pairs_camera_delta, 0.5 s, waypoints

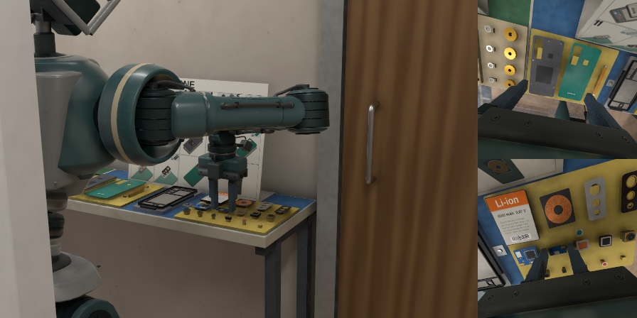R -38 111 1582, 1 97 25, 87 11 -47, 38. L -390 -27 1758, 1 97 25, 87 12 -47, 110. Base. Camera 527, -1 -97 -25

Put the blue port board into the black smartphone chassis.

R: position x=+0 y=+0 z=+0 grip=-8 | L: position x=+0 y=+0 z=+0 | base forward=+0 left=+0 turn_left=+0.0
